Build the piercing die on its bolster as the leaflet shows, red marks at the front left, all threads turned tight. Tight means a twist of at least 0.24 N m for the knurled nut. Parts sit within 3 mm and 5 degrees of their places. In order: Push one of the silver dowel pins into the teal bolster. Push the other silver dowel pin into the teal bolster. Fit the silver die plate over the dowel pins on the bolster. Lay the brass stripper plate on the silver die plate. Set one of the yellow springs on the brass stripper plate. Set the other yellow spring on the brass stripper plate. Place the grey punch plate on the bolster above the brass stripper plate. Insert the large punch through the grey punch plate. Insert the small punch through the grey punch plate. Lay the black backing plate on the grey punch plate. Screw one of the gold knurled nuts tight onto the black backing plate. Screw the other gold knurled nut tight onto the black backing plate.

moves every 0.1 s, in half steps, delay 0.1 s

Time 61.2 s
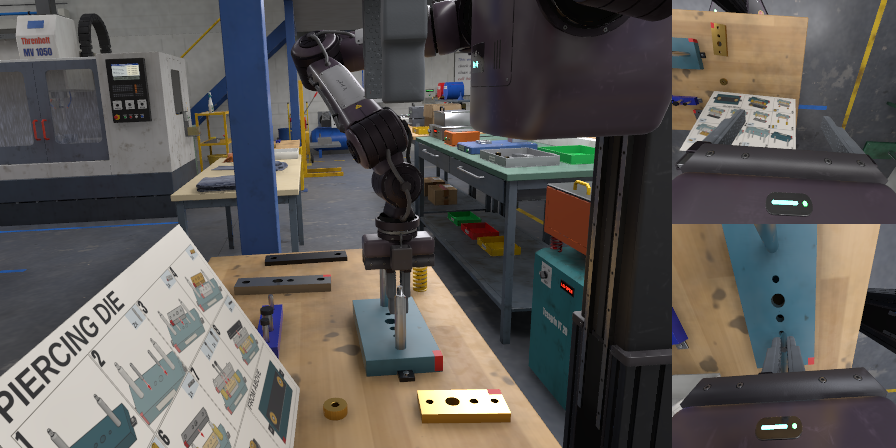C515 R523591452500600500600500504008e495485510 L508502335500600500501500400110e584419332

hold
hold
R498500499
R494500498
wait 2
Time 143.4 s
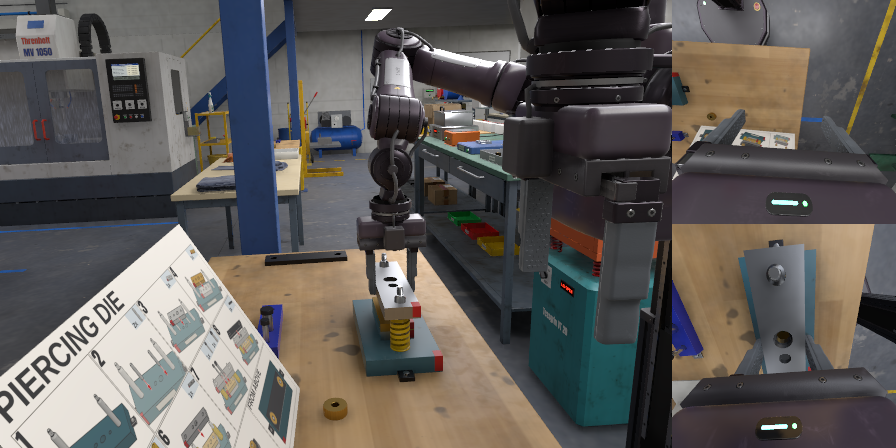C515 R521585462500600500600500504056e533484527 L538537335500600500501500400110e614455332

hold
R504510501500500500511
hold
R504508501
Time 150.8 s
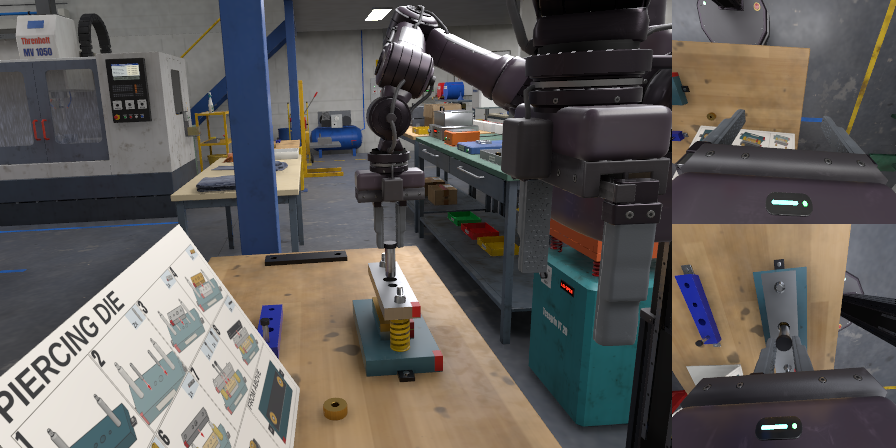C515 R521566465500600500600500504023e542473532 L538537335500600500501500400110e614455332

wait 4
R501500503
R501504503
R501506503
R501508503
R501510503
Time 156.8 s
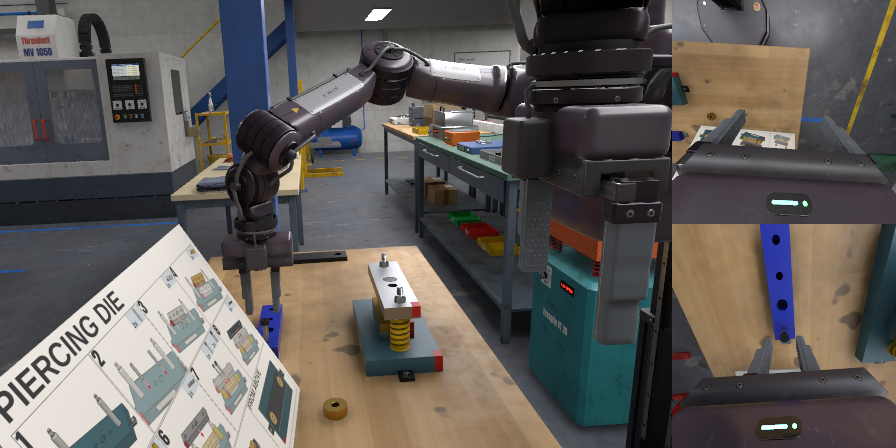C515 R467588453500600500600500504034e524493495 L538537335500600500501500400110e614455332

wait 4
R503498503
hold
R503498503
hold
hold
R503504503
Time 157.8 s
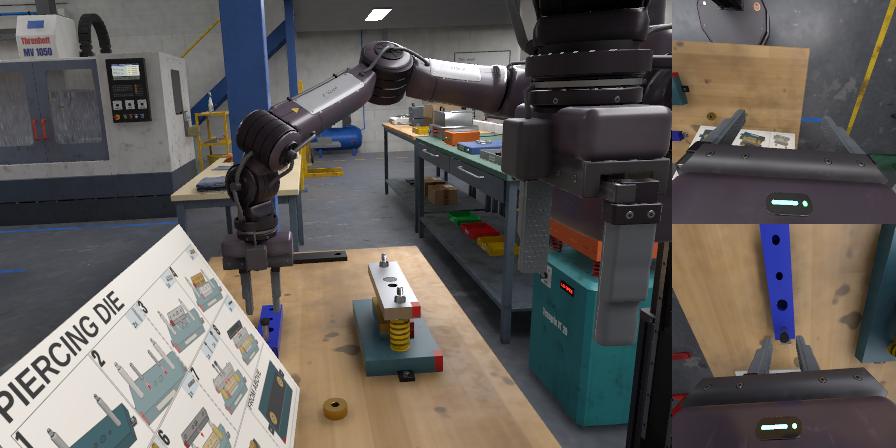C515 R467588453500600500600500504034e524493495 L538537335500600500501500400110e614455332

R503510503
R504518501
R504522501500500500466
R504518501
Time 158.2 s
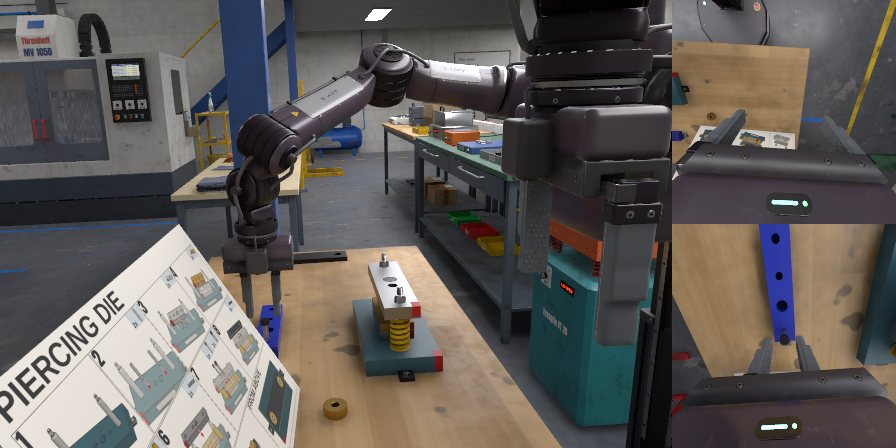C515 R467591453500600500600500504034e524494495 L538537335500600500501500400110e614455332

R503508503
R503502503
hold
hold
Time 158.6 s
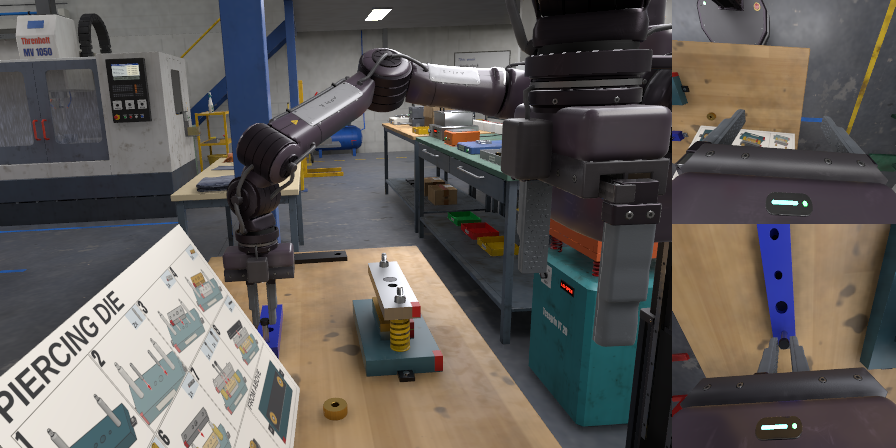C515 R467593453500600500600500504015e523496495 L538537335500600500501500400110e614455332

hold
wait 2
R503492503
R503482503
R504464501
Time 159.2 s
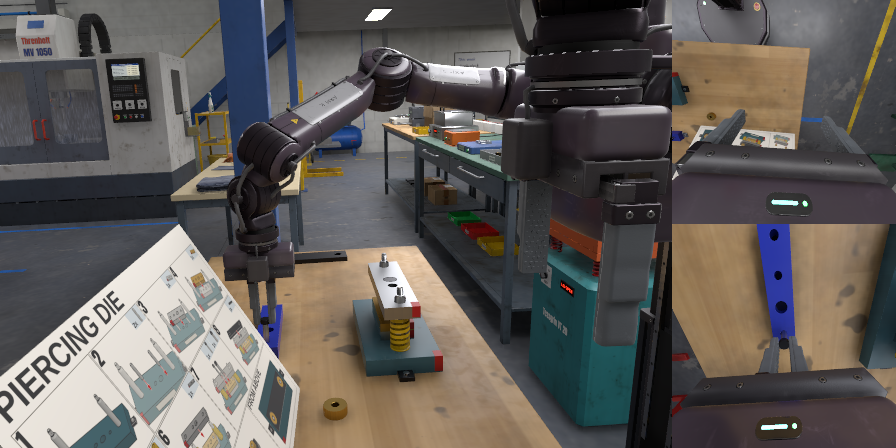C515 R467593453500600500600500504014e523496495 L538537335500600500501500400110e614455332

R510446502
R532426506
R559414508
R589424513e525444565
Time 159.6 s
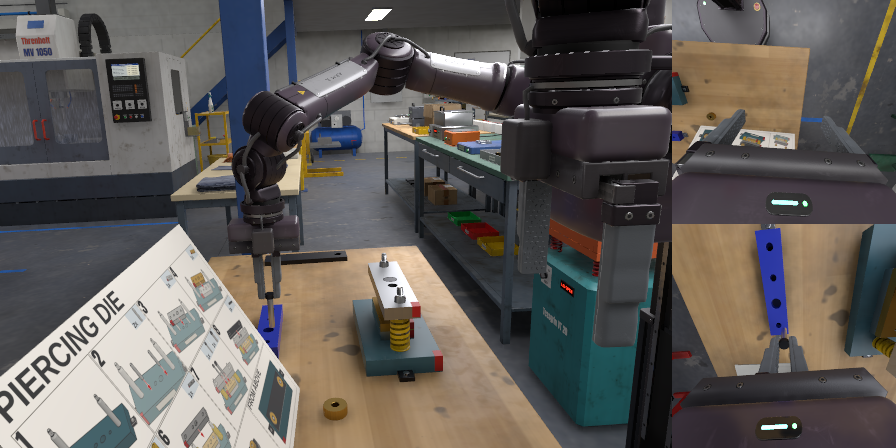C515 R471579453500600500600500504014e525488499 L538537335500600500501500400110e614455332

R610442514e529454571
R620458516e531460565
R623468515e534460556
R625476513e532470551
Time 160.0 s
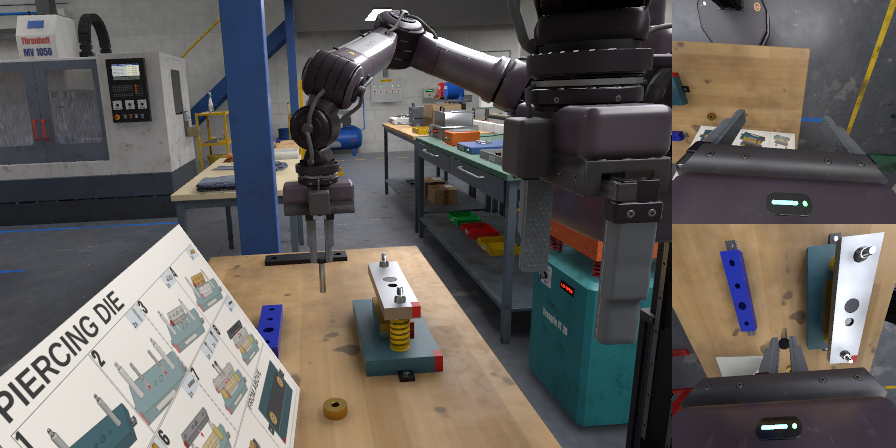C515 R492568455499600500600501504014e532477515 L538537335500600500501500400110e614455332

R622482512e528482545
R600494512
R571504510
R539508504
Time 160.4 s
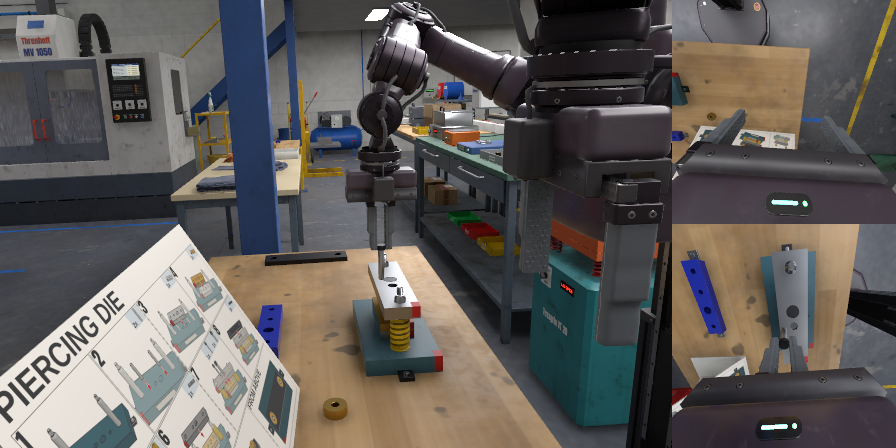C515 R519564458499600500600501504014e538472526 L538537335500600500501500400110e614455332

R514508503
hold
hold
hold
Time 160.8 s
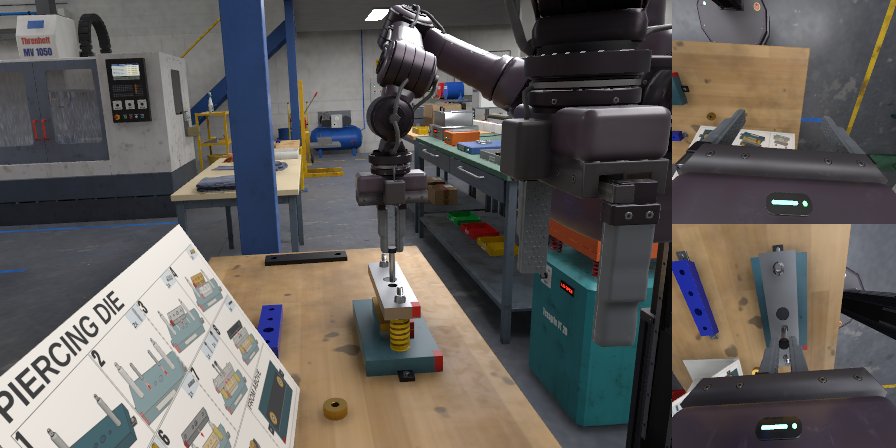C515 R521566458500600500600500504014e538473527 L538537335500600500501500400110e614455332

hold
hold
hold
hold
hold
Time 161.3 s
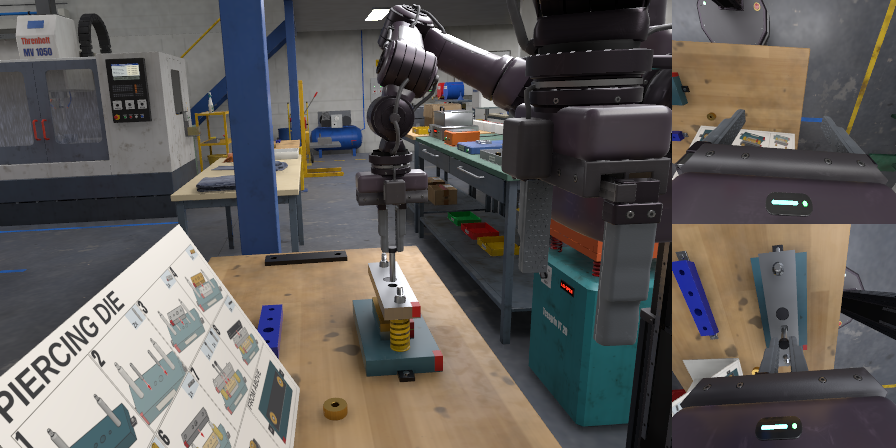C515 R521566458500600500600500504014e538473527 L538537335500600500501500400110e614455332

R502500501
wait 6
R502500501
R504504501
R503506503
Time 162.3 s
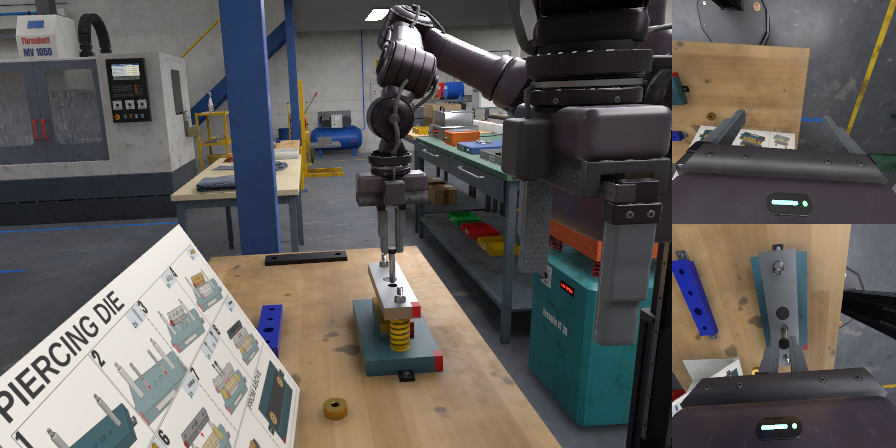C515 R521566458500600500600500504014e538473526 L538537335500600500501500400110e614455332

R503508503
R501510503
R501510503
R502508501
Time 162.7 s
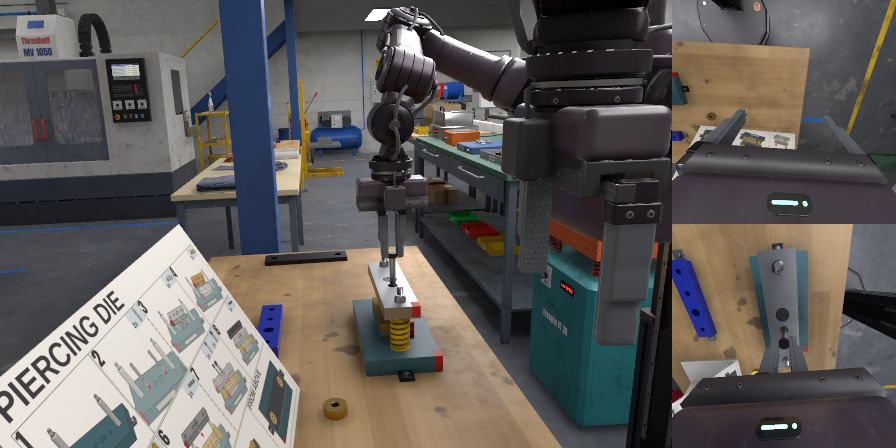C515 R521568458500600500600500504014e537474526 L538537335500600500501500400110e614455332

R504506501
R503506503
R501506503
R502504501
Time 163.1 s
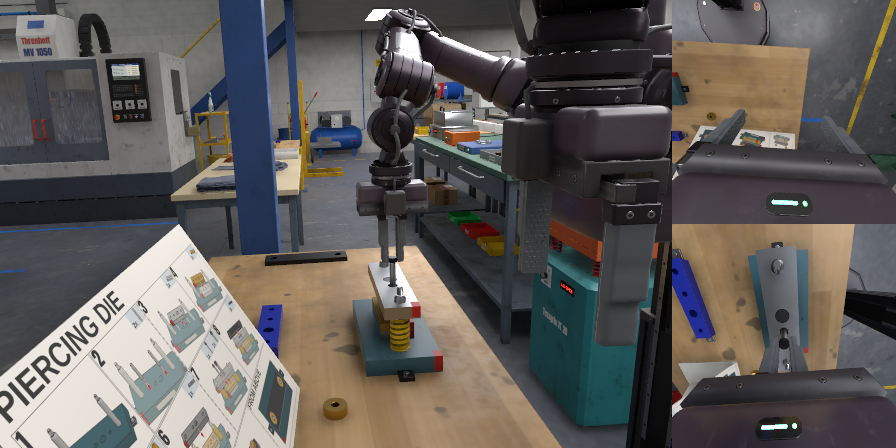C515 R522570458500600500600500504014e537475526 L538537335500600500501500400110e614455332

R502504501
R501506503
R503508503
R503508503
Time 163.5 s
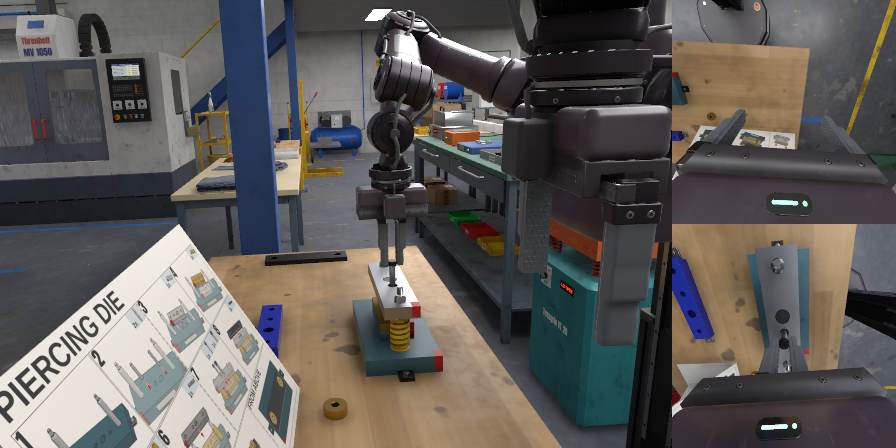C515 R521572458500600500600500504014e536476526 L538537335500600500501500400110e614455332

R503510503
R502510501
R502510501
R503510503
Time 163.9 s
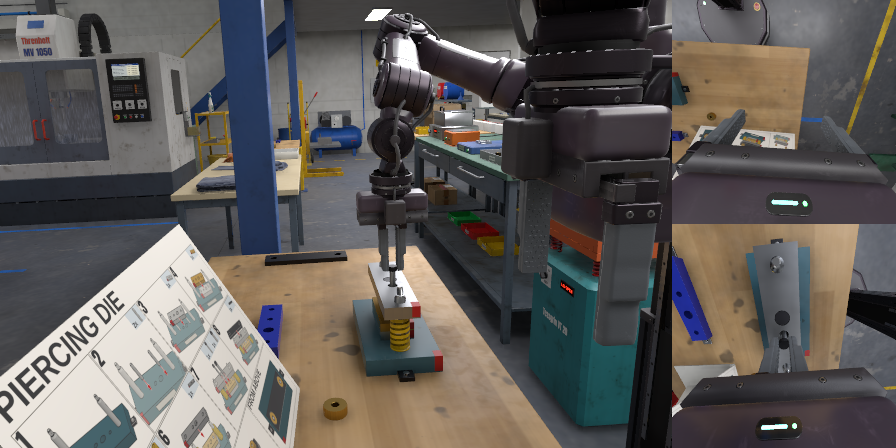C515 R521574458500600500600500504014e535477526 L538537335500600500501500400110e614455332

R503510503
R501510503
R502510501e497498497
R502510501
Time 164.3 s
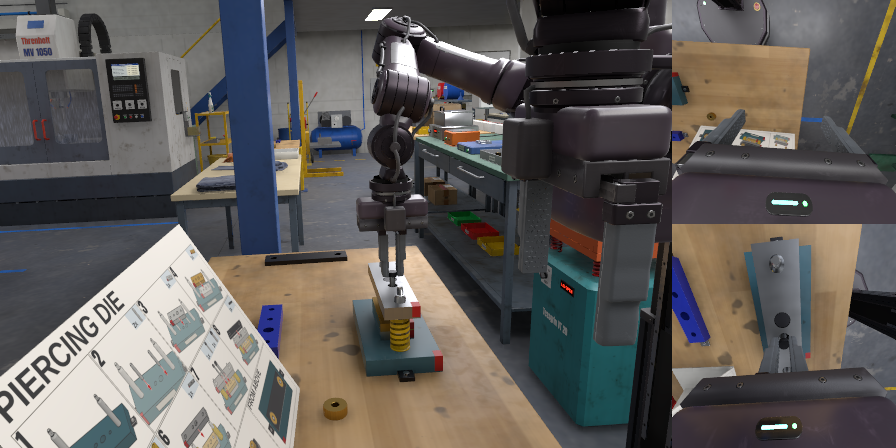C515 R521577458500600500600500504014e535479525 L538537335500600500501500400110e614455332

R503510503
R503510503
R501510503
R502510501
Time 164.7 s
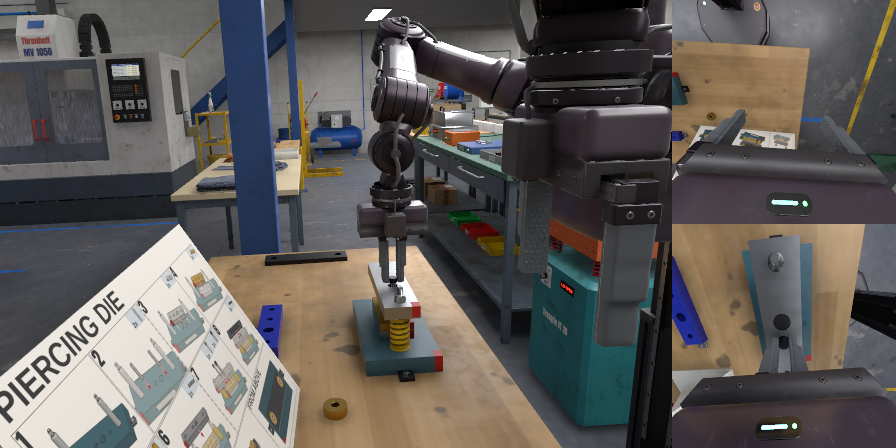C515 R522579458500600500600500504014e534479525 L538537335500600500501500400110e614455332

R504508501
R503504503
hold
hold
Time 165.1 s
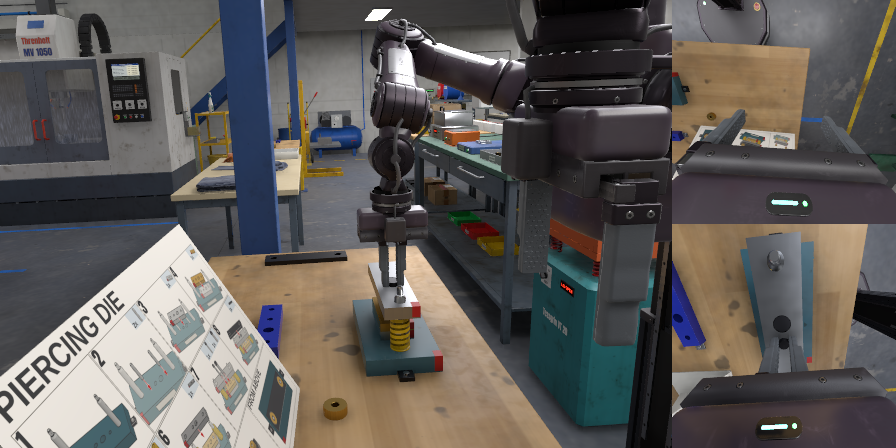C515 R522581458500600500600500504014e533480524 L538537335500600500501500400110e614455332

R502500501500500500512
hold
hold
hold
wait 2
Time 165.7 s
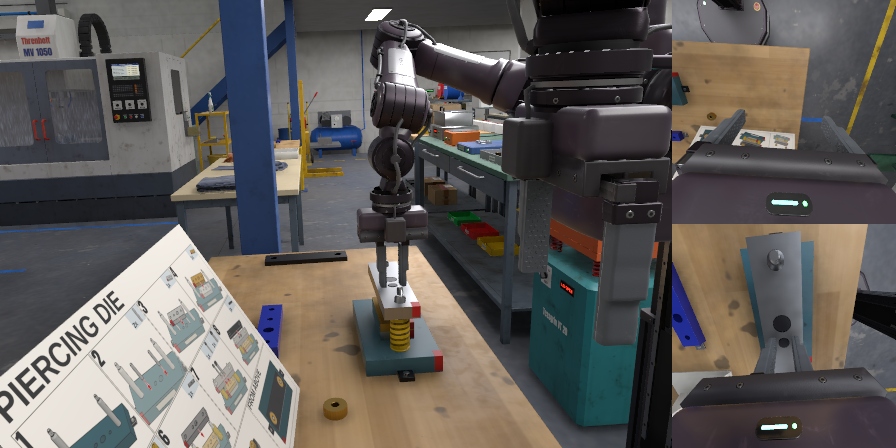C515 R522581458500600500600500504026e533480524 L538537335500600500501500400110e614455332

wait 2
R503492503
R502482507500498500540
R495464524500490500540
R487450546499480502540
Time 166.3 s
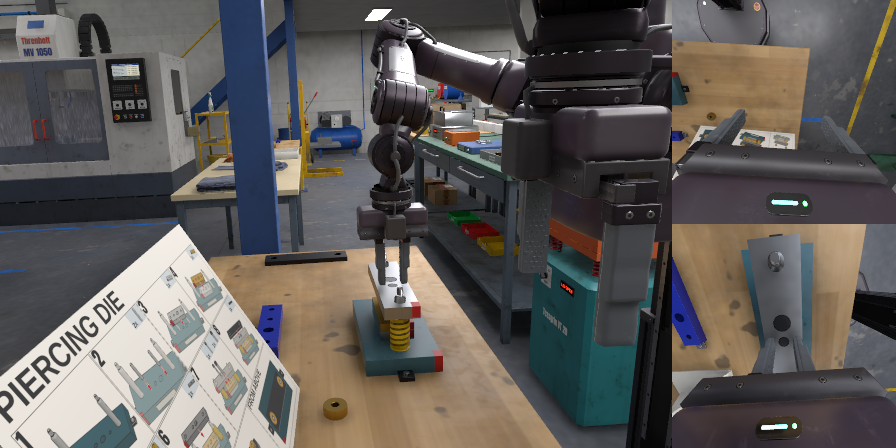C515 R521579458500600500600500505026e534480525 L538537335500600500501500400110e614455332

R476458581500472500540
R464478611500464500540e554494576
R459496624500458500540e557504575
R459508624500456500528e550514564
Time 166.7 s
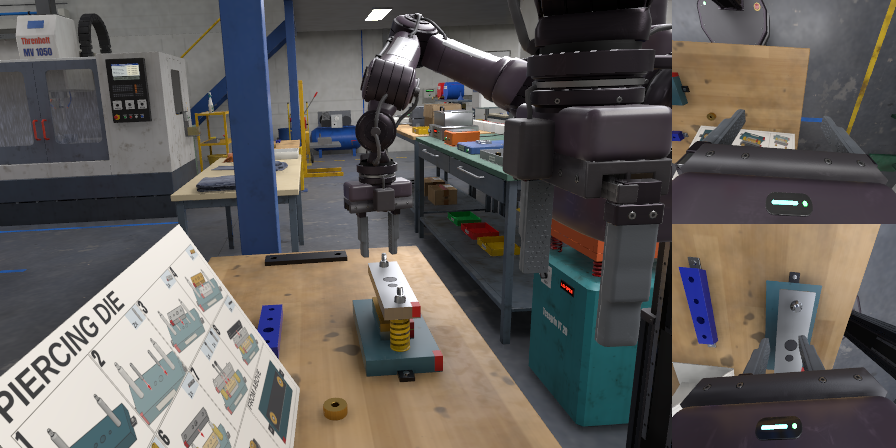C515 R516571475500600500597500526048e544476539 L538537335500600500501500400110e614455332

R460516622500454500500e546518554
R460520622502450501500e541520545
R461522620502450501500e533526538
R460524622502450501500e526534533
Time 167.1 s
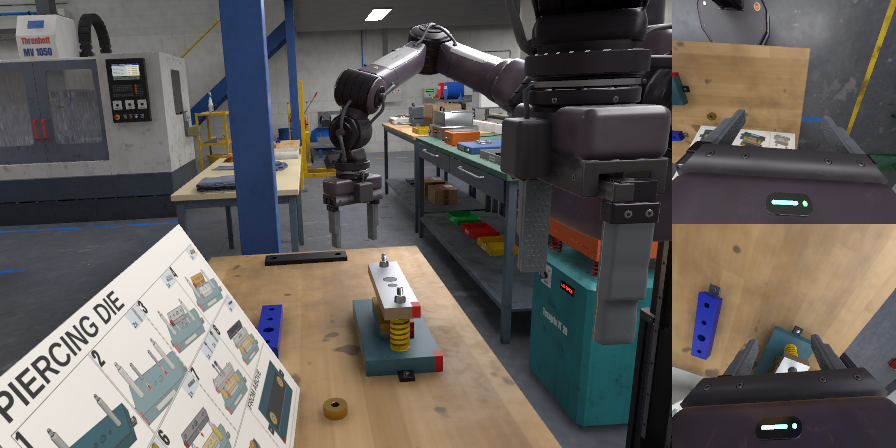C515 R506574502500600499582500558076e555480552 L538537336500600500501500400110e614455332

R460524622502448501500e520534527
R460522622502448501500e511530517
R458522621501450503500e503526510
R459522619501450503500e494526504
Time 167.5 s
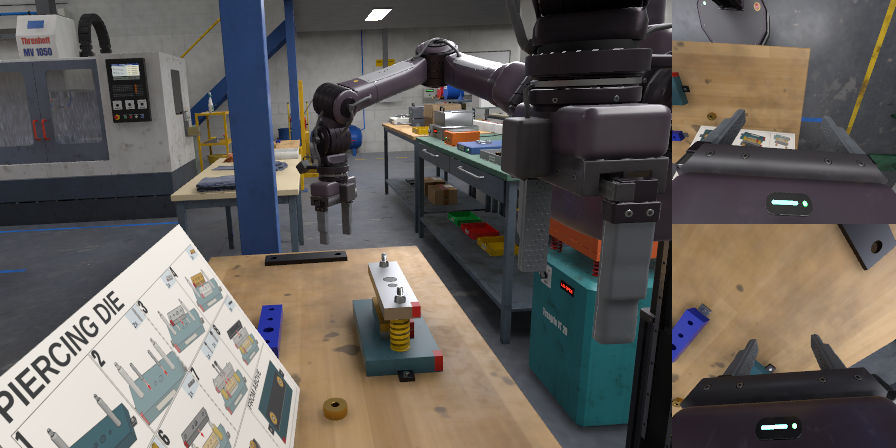C515 R497580529501600500553500585076e561488559 L538537336500600500501500400110e614455332

R459522619502452501500e484530498
R459522619502454501500e474526490
R457522618499456502500e459520478
R459520613499460502500e446520467
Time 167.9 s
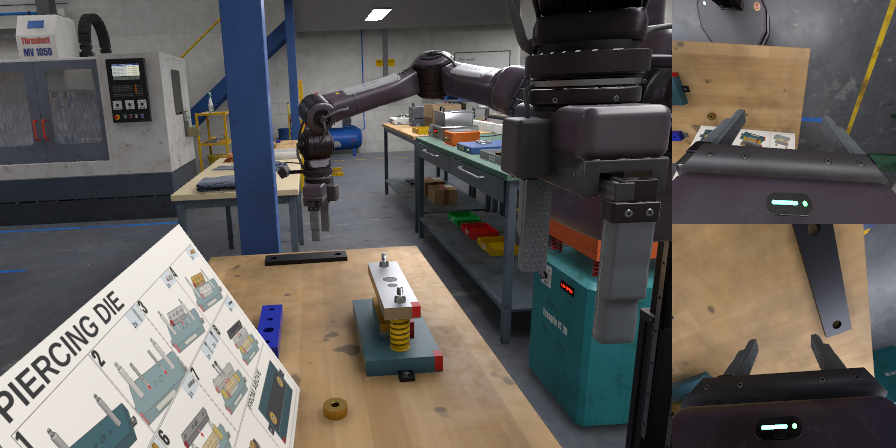C515 R488585556501600500520500598076e558494559 L538537336500600500501500400110e614455332

R466516594502468501500e445532464
R474512567502478501500
R486508536502488501500
R493500512
